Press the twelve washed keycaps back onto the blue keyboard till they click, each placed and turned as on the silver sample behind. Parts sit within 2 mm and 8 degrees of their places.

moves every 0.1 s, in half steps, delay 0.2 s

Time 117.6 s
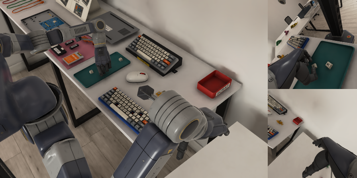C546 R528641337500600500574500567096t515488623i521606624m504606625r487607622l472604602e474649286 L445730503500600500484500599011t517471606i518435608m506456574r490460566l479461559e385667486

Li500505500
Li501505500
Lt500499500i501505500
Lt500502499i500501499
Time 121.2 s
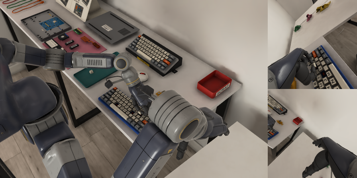C546 R528641337500600500574500567096t515488623i521606624m504606625r487607622l472604602e474649286 L495723428500600501434500575003t518467607i519442608m506455563r490457556l478458551e404676466

L496518505t500496497i500504498
L496518505t500497498m500500501r500500501l501500501
L497510501t500498499i500503499
Lt500499500i501501500l500500501
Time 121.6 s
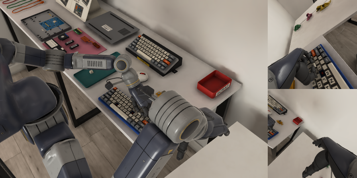C546 R529641337500600500574500567096t515488623i521606624m504606625r487607622l472604602e474649286 L495726429500600500433500574003t518467606i518442608m506455563r490457556l478458551e404677465

L496500500t500501500i501499500m500500499r500500499l500500499
Lt500503500i500498500m500500499
Lt500504500i500496500l500500499
Lt500505500i500495500
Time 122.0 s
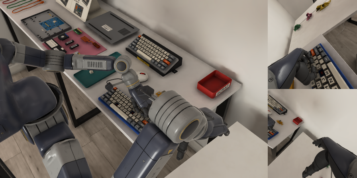C546 R529641337500600500574500567096t515488623i521606624m504606625r487607622l472604602e474649286 L495726429500600500433500574004t518468607i519441608m506455563r490457556l478458551e404677465

L498500499t500502500i500495500
Li500496501
Li499497501
hold
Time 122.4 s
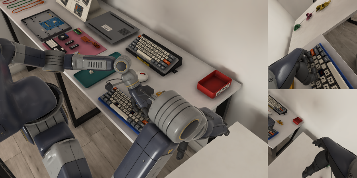C546 R528641337500600500574500567096t515488623i521606624m504606625r487607622l472604602e474649286 L495726429500600500433500574010t518472607i519437608m506455563r490457556l478458550e404678465

L497498501t500496500i499503500m500501512r500503510l501503509
L497492501t500495500i500505500
L499486502i500505500
L503478503t499497500i500505500
L506474507i500505500
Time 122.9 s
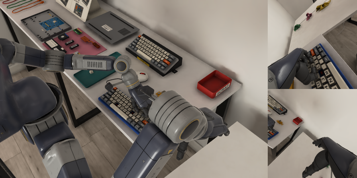C546 R529641337500600500574500567096t515488623i521606624m504606625r487607622l472604602e474649286 L495725429500600501433500574005t518468607i518439608m506457573r490460564l479461558e404677466

L504480506t500498500i501505500
L501490503t500498500i501505500
Lt500497500i501505500
Lt500497500
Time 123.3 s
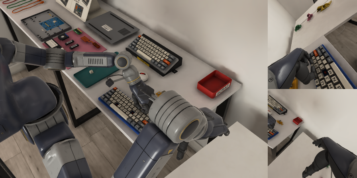C546 R529641337500600500574500567096t515488623i521606624m504606625r487607622l472604602e474649286 L496721430500600501433500574000t517465607i519445608m506456575r490460566l479461559e405675466

L496498500t500496499
Lt500496499
L497502501t500495499
L494516498e499502502
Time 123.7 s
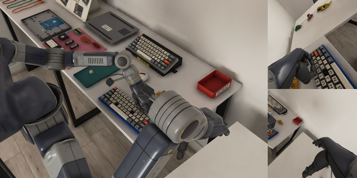C546 R529641337500600500574500567096t515488623i521606624m504606625r487607622l472604602e474649286 L496721430500600501433500574000t517461607i520449608m506456575r490460566l479461559e405675466

L493528495t500499499i500503498m500500499e496506498
L494524498t500499499m500500497r500499498l500499498
L496514498r500500497l501500497
L496512498m500500497
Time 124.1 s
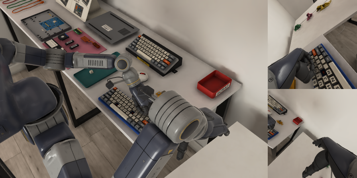C546 R529641337500600500574500567096t515488623i521606624m504606625r487607622l472604602e474649286 L495726429500600500433500574000t517460607i519449608m506456574r490460565l479461559e404677466

L496516500t501498499m500500497r500500497l500500498
L496520500m500500497
L496524500l500499499
L495524502r500499499
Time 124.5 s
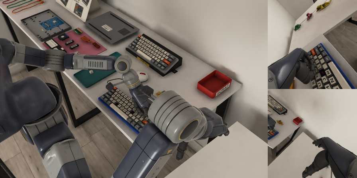C546 R528641337500600500574500567096t515488623i521606624m504606625r487607622l472604602e474649286 L496727429501600500433500574000t517461605i520450606m507456570r490460562l479461556e404677465

Lm500500499
Ll500500499
hold
L495518502
L495494502
L494468504502498501500
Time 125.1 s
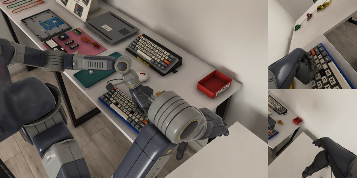C546 R528641337500600500574500567096t515488623i521606624m504606625r487607622l472604602e474649286 L496727429501600500433501574000t517461605i520450606m507456568r490459561l479460555e405677465

L493456510500494500500t500501500i500498500m500500501r500500501l500500501
L488460523500490500500t500507500i499491500m500501503r500501503l500500502
L478472560500476500500t500510500i498486500m500500505r500501505
L471484597500460500500t500510502m500500505l500500502e443510530
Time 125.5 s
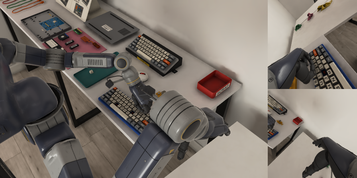C546 R529641337500600500574500567096t515488623i521606624m504606625r487607622l472604602e474649286 L495721431500600500431500572000t517461606i519448607m507456569r490459561l478460555e403676468

L468492615498452499500t500506501i499493500m500500502l500500502e435514529
L467498617500450500500t500502500m500500502e439516520
L467500617500450500500i500499500l501501502e444514513
L466498614500450500500
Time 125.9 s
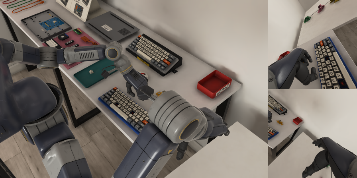C546 R528641337500600500574500567096t515488623i521606624m504606625r487607622l472604602e474649286 L489718452500600500412500548010t517471607i518435608m507457574r491460566l478460558e390679473

L466498614502450501500
L465500616502450501500
L467498617500452500500
L467500617500452500500
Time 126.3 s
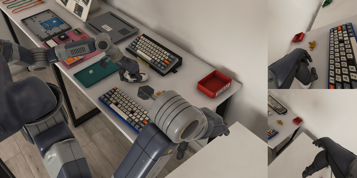C546 R528641337500600500574500567096t515488623i521606624m504606625r487607622l472604602e474649286 L482718477500600500401500512011t517471606i518435608m507457575r491460566l479461559e380682475

L467500617500450500500e482492512
L468500615502450501500e487490514
L466506614502452501500e494490513
L467516612501452498500e501490509
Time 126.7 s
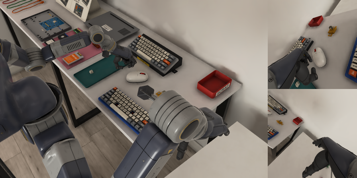C546 R529641337500600500574500567096t515488623i521606624m504606625r487607622l472604602e474649286 L475718502500600499403500475011t517471606i518435608m507457575r491460566l479461559e376681477

L469522602501456498500e505490509
L475524583502464501500
L484522556502476501500
L492518529502488501500
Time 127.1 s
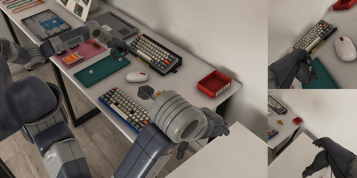C546 R528641337500600500574500567096t515488623i521606624m504606625r487607622l472604602e474649286 L469722526501600500417500444011t517471606i518435608m507457575r491460566l479461559e377679479

L496510509
L497502501
L498500499501500498500
hold
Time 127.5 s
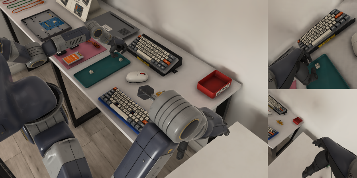C546 R529641337500600500574500567096t515488623i521606624m504606625r487607622l472604602e474649286 L468725532500600500422500437011t517471606i518435608m507457575r491460566l479461559e378678479

hold
L502514494500498500500
L507528488
L507528490500498500500
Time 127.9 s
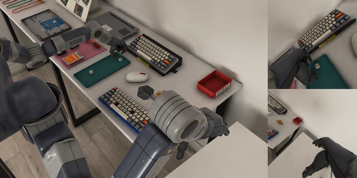C546 R528641337500600500574500567096t515488623i521606624m504606625r487607622l472604602e474649286 L468726532501600500423501437011t517471606i518435608m507457575r491460566l479461559e378679478

L502518496t500496500i500504500
L498508499t500495500i500505500
hold
Li501505500
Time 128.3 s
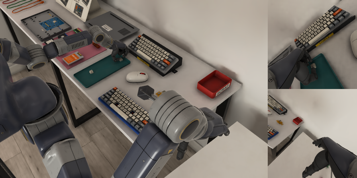C546 R529641337500600500574500567096t515488623i521606624m504606625r487607622l472604602e474649286 L469731530500600500423500436008t517470606i518436608m507457575r491460566l479461559e379680477

Li501505500
Lt500499500i501505500
Lt500501499i500501499
Lt500498498i500502498m500500498r500500499l500500499
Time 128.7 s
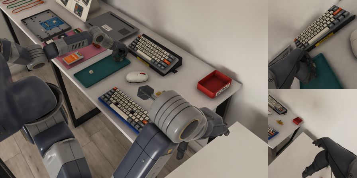C546 R528641337500600500574500567096t515488623i521606624m504606625r487607622l472604602e474649286 L469731530500600500423501436003t517467607i519441608m507456575r491460566l479461559e379680477

Lt501495497i501504497m500500497r500500497l500500497
hold
Lt501494497i501506497m500500497r500500497
Lm500500497r500500497l501499498
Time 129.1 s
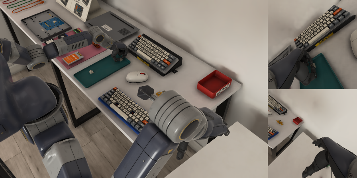C546 R528641337500600500574500567096t515488623i521606624m504606625r487607622l472604602e474649286 L469731530500600500423500436003t518467606i519441608m507456573r491460564l479461558e379680477

Lt500494497m500500497l501499498
L497500501i501507497m500500497r499500497l501499498
L497498501m500500497r499500497l500500498
L497486501
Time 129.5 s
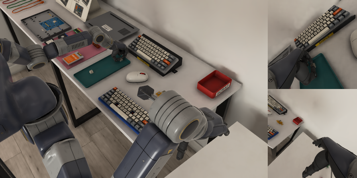C546 R528641337500600500574500567096t515488623i521606624m504606625r487607622l472604602e474649286 L469731530500600500423501436003t518467606i518441608m507456569r491460561l479460555e379680477

L497474497m500500497r500499497l500500498
L497466488
L497466471m500500497l500499498
L496464433
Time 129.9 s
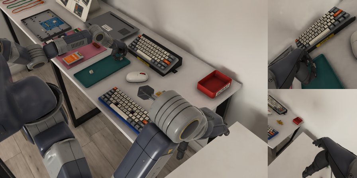C546 R529641337500600500574500567096t515488623i521606624m504606625r487607622l472604602e474649286 L469727530500600500423501436003t518467607i518442608m507456566r490460558l479460553e378680477

L495462395m500499498r500498499l500499499e478528475
L495466376499498502500e481530468
L494476371e490530463
L495488369e494532458
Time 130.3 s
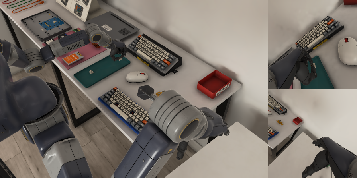C546 R528641337500600500574500567096t515488623i521606624m504606625r487607622l472604602e474649286 L469719513501600501423501436003t518467607i518442608m507456563r490458556l478459551e374685472

L495498369500498500500e499530456
L495502369
L495500369
L495500369497500501500
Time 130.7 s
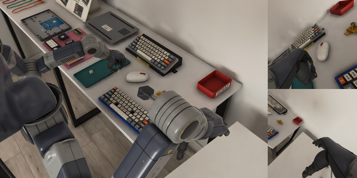C546 R529641337500600500574500567096t515488623i521606624m504606625r487607622l472604602e474649286 L468717485501600501425501434003t518467607i518442608m507455563r490458556l478459551e373692462

L496504372497498501500
L497514385e517510475
L495522406e513508480
L496524439500500500500
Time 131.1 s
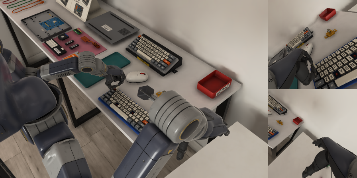C546 R528641337500600500574500567096t515488623i521606624m504606625r487607622l472604602e474649286 L468718457501600500425500433003t518467607i518442608m507455563r490458556l478459551e376696454

L497520466
L497512486
hold
hold
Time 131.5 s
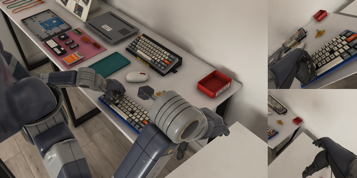C546 R529641337500600500574500567096t515488623i521606624m504606625r487607622l472604602e474649286 L468723445500600500425501433003t518467607i518442608m507455563r490458556l478459551e376697451

hold
L497508501500498500500t500495497i501506497l500499500
L497518501t500496498i501505498
L498518499t500497498i501504498m500500501
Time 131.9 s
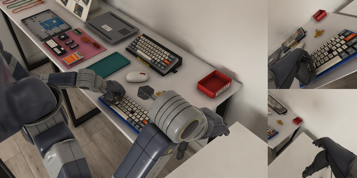C546 R529641337500600500574500567096t515488623i521606624m504606625r487607622l472604602e474649286 L468724445500600500426500433003t518467607i518442608m507455563r490458556l478459551e376697451

L497510501t500498499i501503499
Lt500499499i500501499m500500501
L497500501t500501500i500499500m500500499
Lt500502500i499498500m500500499
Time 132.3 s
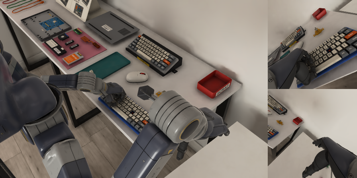C546 R529641337500600500574500567096t515488623i521606624m504606625r487607622l472604602e474649286 L468726445500600500426500433003t518467607i519442608m507455564r490457556l478458551e375698450

Lt500504501i499496500
Lt500504500i499495500
hold
hold
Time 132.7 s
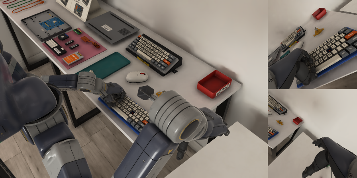C546 R528641337500600500574500567096t515488623i521606624m504606625r487607622l472604602e474649286 L468726445500600500426500433008t518470607i518438608m507455563r490457556l478458551e375698450

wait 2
L498496499t499496500i500504500m499501512r500502510l501503509
L498492499t500495500
L497486501t500495500i501505500
L493478506t500497500i501505500
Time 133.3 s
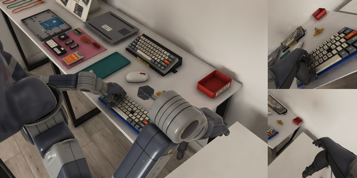C546 R529641337500600500574500567096t515488623i521606624m504606625r487607622l472604602e474649286 L468726445500600500426500433006t517469607i518439608m506457571r490460563l479461557e376698450

L490474509t500498500i501505500
L491482507t500498500i500505500
L494490504t500497500i500505500
Lt500497500i500505500
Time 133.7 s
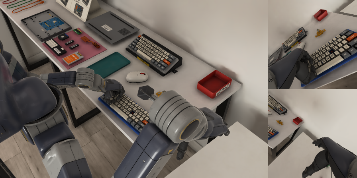C546 R528641337500600500574500567096t515488623i521606624m504606625r487607622l472604602e474649286 L467721446500600500426500433000t518465607i519444608m506456574r490459566l479461560e376697451

Lt500497500
L498500499t500497500
Lt500496500
L498502499t500495499
L499516497t500499499i500502499
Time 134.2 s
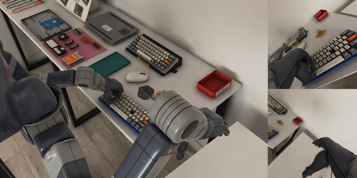C546 R529641337500600500574500567096t515488623i521606624m504606625r487607622l472604602e474649286 L467721446500600500426500433000t518462607i519448608m506457574r490459566l479461560e376697451

L500530496t500498498i501503498m500500498r500500498l500500498
L501528498m500500497r500500497l500500497
L500516500m500500497
L498512499m500500497r500500497l500500498
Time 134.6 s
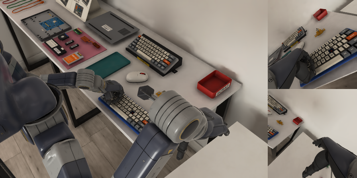C546 R529641337500600500574500567096t515488623i521606624m504606625r487607622l472604602e474649286 L467725446500600500426500433000t517460606i519449608m506457573r490459565l479461559e374698449

L496516498m500500497l500499498
L496522498e496500500
L496526498r499499499
L496524498
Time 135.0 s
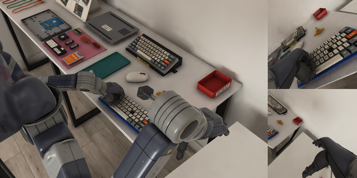C546 R528641337500600500574500567096t515488623i521606624m504606625r487607622l472604602e474649286 L467727446501600501426501433000t517460605i520449606m506456569r490459562l478460556e374698449

Lm500500499
L496524498
hold
L496520498
L496496498
L496470498
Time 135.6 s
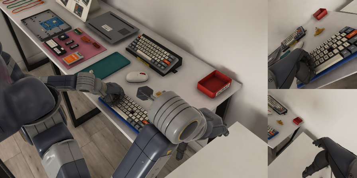C546 R528641337500600500574500567096t515488623i521606624m504606625r487607622l472604602e474649286 L467727446502600501426502433000t517461604i520450605m506456568r490459561l478460555e374698449

L492456508500494500500t500501500i499498500m500500502r500500501
L482460523500484500500t500507500i499491500r500501503l500500502
L458474556500462500500t500509500i498486500m500499504r500501505
L439484591500440500500t500510502m500499503r500501503e483504495
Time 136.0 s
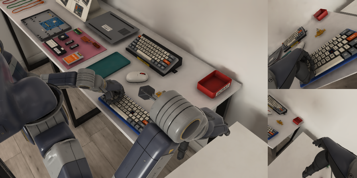C546 R529641337500600500574500567096t515488623i521606624m504606625r487607622l472604602e474649286 L467721447501600500428501430000t517461606i519448607m506457569r490459561l478460555e376697451

L430492607500428500500m500500502r500500502l500500502e482502497
L430498611500426500500t500503500m500500502e487500499
L431500610500426500500e494500504
L429502609499428502500l501501501e502496512
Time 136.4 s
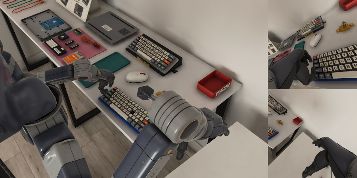C546 R528641337500600500574500567096t515488623i521606624m504606625r487607622l472604602e474649286 L454718466501600500466500406011t517471607i518435608m506456572r490460565l478460558e372698450

L429508609501428503500m500500501e504494517
L431516605502430501500e506492522
L437520595500436500500e506490522
L448524580500446500500e508490521
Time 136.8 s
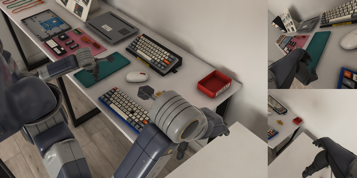C546 R529641337500600500574500567096t515488623i521606624m504606625r487607622l472604602e474649286 L439720490500600500519500402011t517471606i518435608m506456574r490460566l479461559e372697453

L466524553502464501500
L481520529502480501500
L491510511
hold
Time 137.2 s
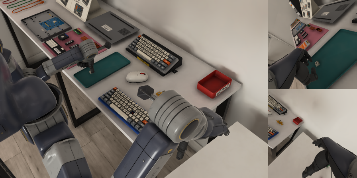C546 R528641337500600500574500567096t515488623i521606624m504606625r487607622l472604602e474649286 L430725505500600500552500414011t517471606i518435608m506456574r490460566l479461559e373696456

L496500498
hold
L500502500
L505516504
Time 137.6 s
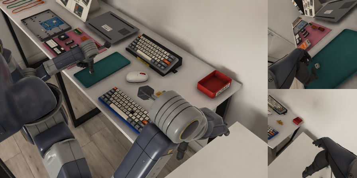C546 R528641337500600500574500567096t515488623i521606624m504606625r487607622l472604602e474649286 L429726506500600500553500415011t517471606i518435608m506456574r490460566l479461559e373696455

L507528509
L504526506
L501518503t500496500i500504500
Li500505500
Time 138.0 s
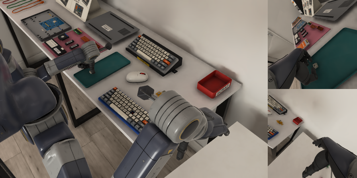C546 R529641337500600500574500567096t515488623i521606624m504606625r487607622l472604602e474649286 L431730507500600500553500415011t517471606i518435608m506456574r490460566l479461559e374696455

L496502498t500496500
Lt500497500i501505500
Li501505500
Lt500498500i501505500
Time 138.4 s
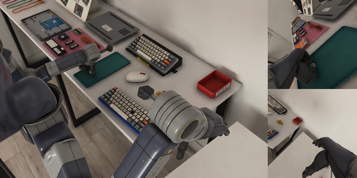C546 R528641337500600500574500567096t515488623i521606624m504606625r487607622l472604602e474649286 L431731507500600500553500415005t517468606i518439608m506456574r490460566l479461559e373696455

Lt500502500i500501499
Lt500499498i500503497m500500499r500500499l500500499
Lt501496497i501505496m500500497r500500497l501500497
Lt501494497
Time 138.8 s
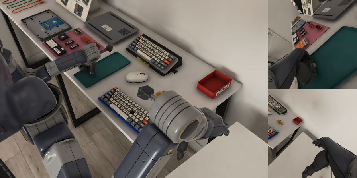C546 R528641337500600500574500567096t515488623i521606624m504606625r487607622l472604602e474649286 L431731507500600500553500415004t517468607i519442608m506456574r490460566l479461559e373696455

Li501506498m500500497r500500497
Lm500500497r500500497l501500498
Lm500500497l500500498
Lm500500497r500500497l500500498
